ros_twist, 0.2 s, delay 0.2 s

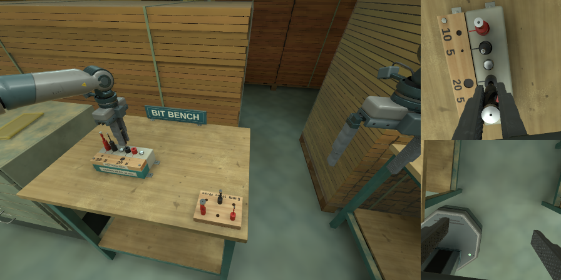R 499 -302 280, 0 0 -100, 0 -100 0, 128. L 626 470 136, 0 0 -100, 100 0 0, 19. Base. Camera 139 16 602, 76 14 -64, 18 -98 0

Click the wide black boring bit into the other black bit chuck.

right_twist: {linear: {x: 0.000, y: 0.000, z: 0.000}, angular: {x: 0.00, y: 0.00, z: 0.00}}
right_gripper: {position: 0.128}
left_twist: {linear: {x: 0.002, y: -0.003, z: -0.037}, angular: {x: 0.00, y: 0.00, z: 0.00}}
left_gripper: {position: 0.000}
cmd_vel: {linear: {x: 0.000, y: 0.000}, angular: {z: 0.00}}
